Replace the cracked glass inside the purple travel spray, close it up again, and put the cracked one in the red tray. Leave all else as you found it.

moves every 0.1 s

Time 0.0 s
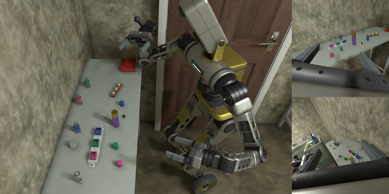C545 R480653485456507410412516544110e497717560 L524700383409507542541538583110e624734395

hold
R500497500 L500498500
R500491500e500491500 L500491500e500491500
R500483500e501483500 L500483500e500482500
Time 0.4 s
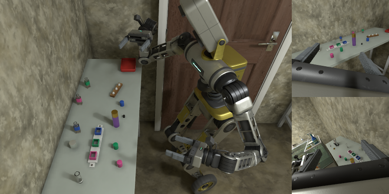C545 R480651485456507410412516544110e497715559 L524698383409507542541538583110e624732395

R500477500e499477500 L500477500e500478499
R500475500e497475500 L500475500e500478498
R500476500e498476500 L500476500e499478498
R500479500e500479500 L500478500e500479500
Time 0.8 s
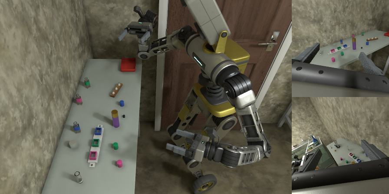C545 R480639485456507410412516545110e496704559 L524686383409507542541539583110e624722394

R500481500e501481500 L500480500e500480501
R500483500e503484500 L500484500e501481502
R500489500e505490501 L500490500e501485504
hold
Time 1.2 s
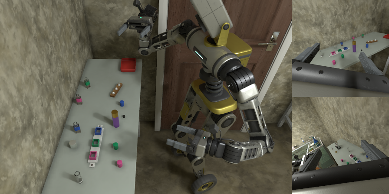C545 R480633485456507410412516544110e497697560 L524680383409507542541539583110e624714395

R500500500
hold
hold
hold
B500500502
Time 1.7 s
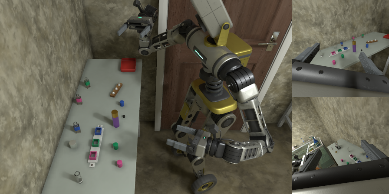C545 R480633485456507410412516544110e497697560 L524680383409507542541538583110e624714395

B500500507
B499500515
B499500523
B499500531
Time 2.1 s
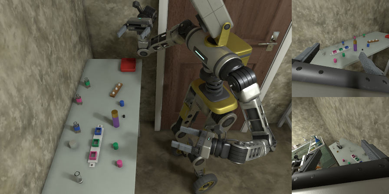C545 R480633481460507409410516541110e495697556 L529680381408507538538539584110e628714397

R500500499 L501500499 B498500539
B498500547
B498500553
B498500559
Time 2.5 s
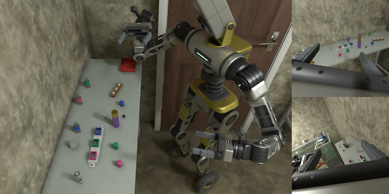C545 R484633466473507404405516528110e487697542 L546680374403507525526539589110e642714404

B497500564
B497500569
L501500500 B497500573
R500500499 B497499577
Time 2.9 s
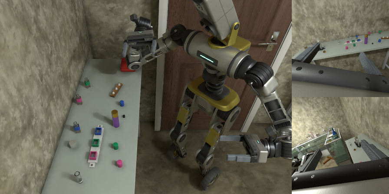C545 R492633445494507400402516507110e480697521 L572680368400507504506539592110e660714418

B497499579
B497500580
B497500581
B497500581
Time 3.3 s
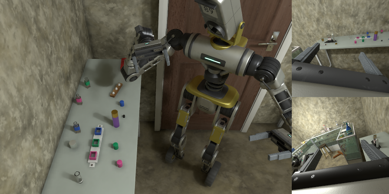C545 R508633423519507402403516483110e477697493 L604680368402507479483538591110e677714439

B497500579
B497500577
B497500575
B497500571
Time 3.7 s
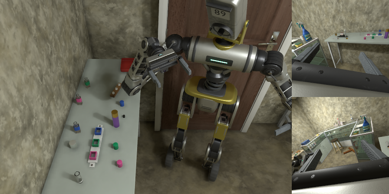C545 R527633407542507409410516460110e481697467 L634680377410507456462538584110e688714462

B497500566
B497499561
B497499556
R499500501 L499500500 B498500549
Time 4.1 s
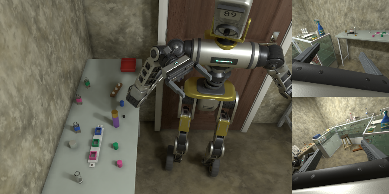C545 R545633397558507419419516443110e488697448 L656680388420507440447539575110e692714482

B499500542
B499500535
R499500500 L499500499 B499500527
B499500519
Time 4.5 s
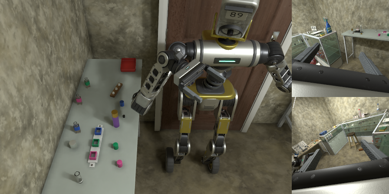C545 R556633394567507426426516435110e494697437 L667680397427507432439538569110e693714494

R499500500 B499500511
L499500499 B500500502
B503500493
B507500483
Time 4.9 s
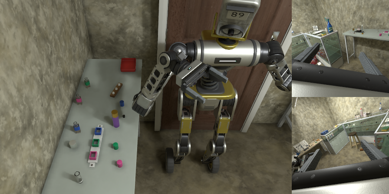C545 R558633393568507427427516434110e494697436 L669680398429507430438538568110e693714495

B511500473
R499500500 B514500463
L499500500 B517499455
B520499447
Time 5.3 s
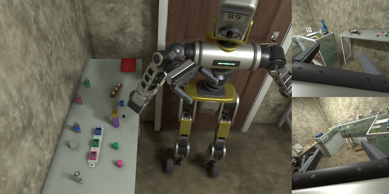C545 R546633392559507420420516442110e488697441 L657680383421507439446539575110e692714478

L499500499 B523499440
B525499434
R499500500 B526498429
B528498425
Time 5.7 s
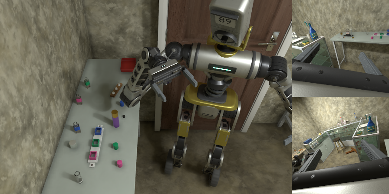C545 R525633392542507410410516459110e478697452 L632680362411507456462538584110e686714447

B529498422
L499500500 B530498421
B530497422
B529497423
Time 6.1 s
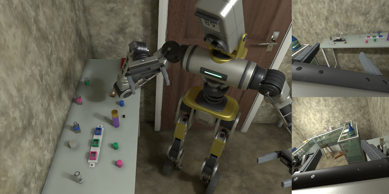C545 R500633398519507402403516482110e469697468 L597680343403507479483538591110e669714413

B528498425
B526499429
L501500500 B524499434
B522499440
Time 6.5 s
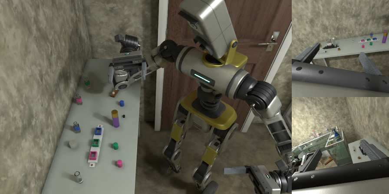C545 R480633409497507400401516504110e465697484 L561680334400507501504538592110e648714386

R500500500 B520499448
L501500500 B517499456
B514499464
B510500473
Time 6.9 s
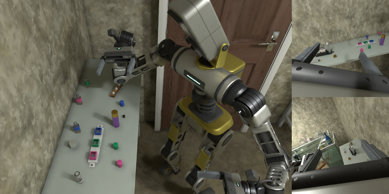C545 R468633418483507402403516518110e464697494 L538680332401507515517538591110e631714371

R501500500 L501500500 B506500483
R501500499 L502500499
R501500499
hold
